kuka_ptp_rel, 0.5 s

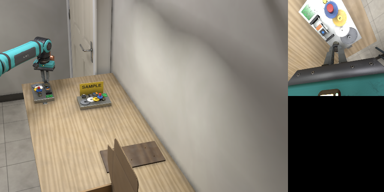R joints -32 16 80 0 85 -16, 704 402 67, 0 0 -100, -74 67 0, 14. Base. Camera 54 -1130 988, 59 61 -53, 75 -65 8

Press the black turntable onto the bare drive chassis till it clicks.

PTP_REL {A1 -0.08, A2 0.01, A3 0.64, A4 0.00, A5 -0.65, A6 0.08}
GRIP(0.0)
